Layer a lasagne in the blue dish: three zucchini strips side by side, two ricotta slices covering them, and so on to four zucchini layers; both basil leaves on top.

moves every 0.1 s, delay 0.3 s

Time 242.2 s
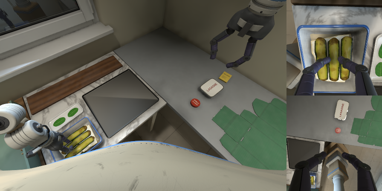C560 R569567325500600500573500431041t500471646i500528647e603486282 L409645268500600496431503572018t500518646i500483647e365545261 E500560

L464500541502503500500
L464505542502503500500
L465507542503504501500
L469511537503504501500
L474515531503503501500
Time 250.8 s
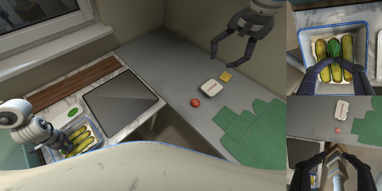C560 R569567325500600500573500431041t500471646i500528647e603486282 L411650266499600492438506578000t500509645i500492645e368548266 E500560

Li500492501
hold
hold
hold
hold
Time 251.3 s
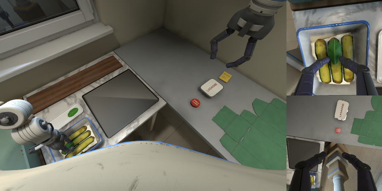C560 R569567325500600500573500431041t500471646i500528647e603486282 L411650266499600492438506578025t500521646i500479647e367548266 E500560

L500486502
L498474507500499500500
L494475520501497500500
L489481535501495501500t500504500i500496500
L486492544501494501500
L485500547502494501500e505494513
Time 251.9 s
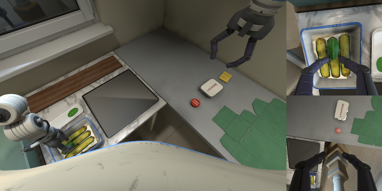C560 R569567325500600500573500431041t500471646i500528647e603486282 L410642271500600493437505577025t500521646i500479647e366544264 E500560

L485504549503493500500e508496516
L485504550503493500500
L485504549503493500500
L485506547503493501500
L487511541503493501500
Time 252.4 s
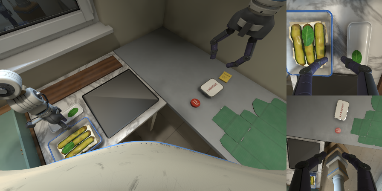C560 R569567325500600500573500431041t500471646i500528647e603486282 L402642297500600496428503569033t500525646i500475647e369541271 E500560

L490514534502494500500
L494517520
L498516509502498501500
L499510501
hold
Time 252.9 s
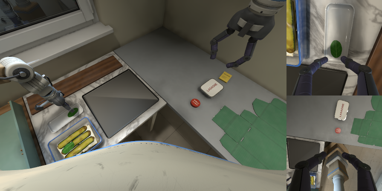C560 R569567325500600500573500431041t500471646i500528647e603486282 L395649317501600499421502561033t500525646i500475647e376545280 E500560

hold
hold
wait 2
L501498499
hold
hold
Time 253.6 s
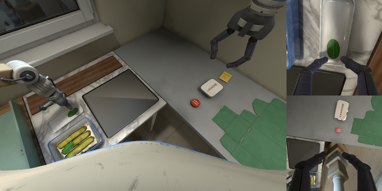C560 R569567325500600500573500431041t500471646i500528647e603486282 L395652318500600500420500560033t500525646i500475647e376546280 E500560

L502504498
L502510498
L501512498
L501511498500501500500
L501508499
L501506499
hold
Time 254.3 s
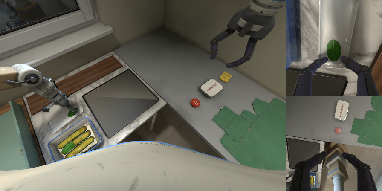C560 R569567325500600500573500431041t500471646i500528647e603486282 L395657317500600500420500561033t500525646i500475647e378549281 E500560

hold
Li500499500
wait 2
L501499499
Lt500495500i500505500
hold
L500499499t500495500
Lt500496500i500505500
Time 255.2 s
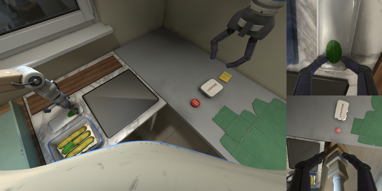C560 R569567325500600500573500431041t500471646i500528647e603486282 L395659317500600500421500561033t500525646i500475646e379551282 E500560

Lt500498499i500503499
Lt500494498i500508498
Lt500493498i500509497
hold
Lt500496499i500506498
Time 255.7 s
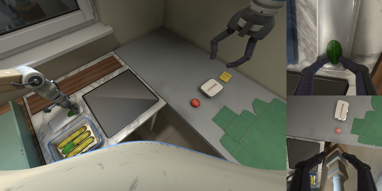C560 R569567325500600500573500431041t500471646i500528647e603486282 L395659317500600500421500561020t500519646i500482646e379551282 E500560

Lt500497499
L501498499i500503500
Lt500498500
Li500502500
Lt500498500i500502500
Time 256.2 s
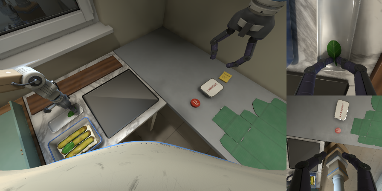C560 R569567325500600500573500431041t500471646i500528647e603486282 L395659317500600500421500561003t500511643i500491643e379551282 E500560

Lt500498500i500503500
L500497499t500497500
L500491499i500503499
L501483498t500496499i500504499
L503473497
L506465493i500505499e491480495
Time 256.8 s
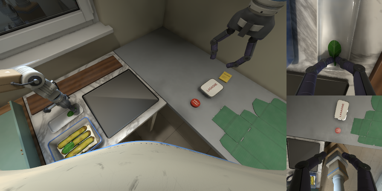C560 R569567325500600500573500431041t500471646i500528647e603486282 L395658317500600500421500561000t500509645i500492644e378550281 E500560

L513462483t500496499i500505498e489480491
L521466472e489482489
L528476464i500506498
L533488458t500495498
L534495456499499499500
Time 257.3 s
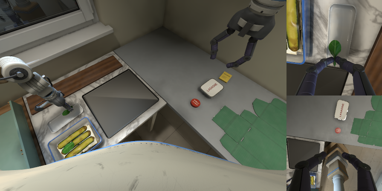C560 R569567325500600500573500431041t500471646i500528647e603486282 L400642311500600501421499561000t500509645i500492645e372541276 E500560

L534498457
L532499459
L529500463
L523499471
L517499478
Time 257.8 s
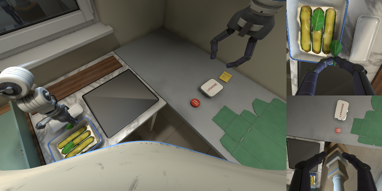C560 R569567325500600500573500431041t500471646i500528647e603486282 L417639289500600501420500560000t500509645i500492645e373543276 E500560

L509499487
hold
hold
hold
hold
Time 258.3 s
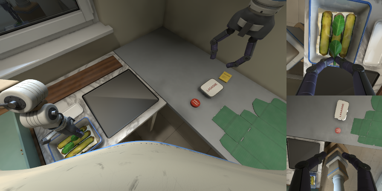C560 R569567325500600500573500431041t500471646i500528647e603486282 L425639279500600500420500560000t500509645i500492645e377546281 E500560

hold
L501508499
L501518499
L500520499
L500517499
L500513499
L500510499e504504501
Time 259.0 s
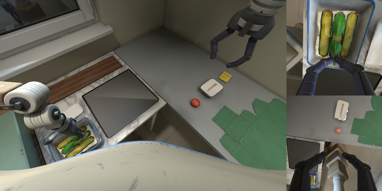C560 R569567325500600500573500431041t500471646i500528647e603486282 L425644279500600500420500560000t500509645i500492645e377550280 E500560

L501505499t500499499i500502499
L501500500t500507501i500493501
Lt500512501i500487501
Lt500512501
Lt500507500
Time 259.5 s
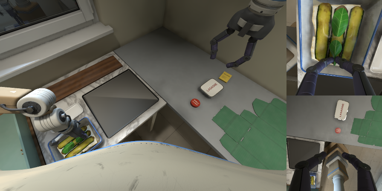C560 R569567325500600500573500431041t500471646i500528647e603486282 L425650279500600500420500560001t500509645i500492645e378552280 E500560

hold
hold
L500499499500501501500
hold
L501499499500500500500
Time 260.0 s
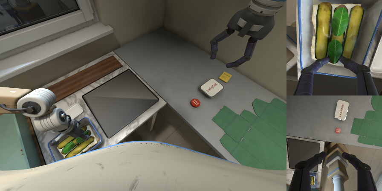C560 R569567325500600500573500431041t500471646i500528647e603486282 L425650280500600500420500560025t500522646i500480646e378552280 E500560

hold
hold
L501485501
L504471504
L509465514
L516464524t500506500i500493500
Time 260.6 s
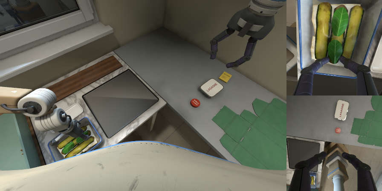C560 R569567325500600500573500431041t500471646i500528647e603486282 L425649279500600500420500561026t500522646i500479646e378551281 E500560

L521467533t500517500i500483500e524471528
L524471538e527469528
L525473541e528473524
L526475541i500495500e528474521
L526476540e530474518
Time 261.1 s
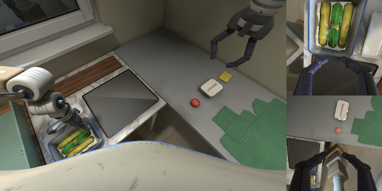C560 R569567325500600500573500431041t500471646i500528647e603486282 L432632292500600500420500561046t500532646i500470646e386537292 E500560

L525475541501500500500e529476515
L523477537e526482512
L521479533e525482510
L515484525e522483507
L511488518e518489505
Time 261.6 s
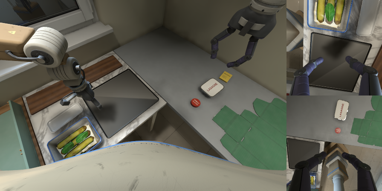C560 R569566325500600500573500431041t500471646i500528647e603485281 L445618314500600500420500560059t500539646i500462646e401524301 E500560

L505494508e508495502
hold
hold
L500499499
hold
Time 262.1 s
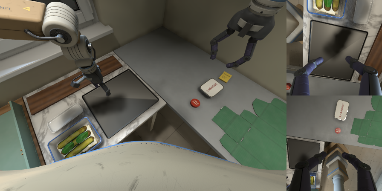C560 R569567325500600500573500431041t500471646i500528647e603486281 L451613324500600500420500561059t500539646i500462646e408519303 E500560

hold
hold
hold
hold
hold
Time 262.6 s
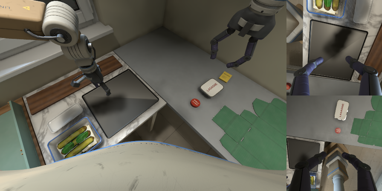C560 R569567325500600500573500431041t500471646i500528647e603486281 L452613324500600500420500561059t500539646i500462646e409519303 E500560

hold
hold
hold
hold
hold
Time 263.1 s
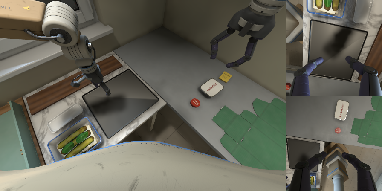C560 R569567325500600500573500431041t500471646i500528647e603486281 L452613324500600500420500561059t500539646i500462646e409519303 E500560

hold
hold
hold
hold
hold
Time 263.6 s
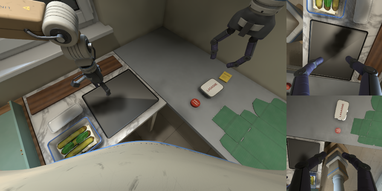C560 R569567325500600500573500431041t500471646i500528647e603486281 L452613324500600500420500561059t500539646i500462646e409519303 E500560

done
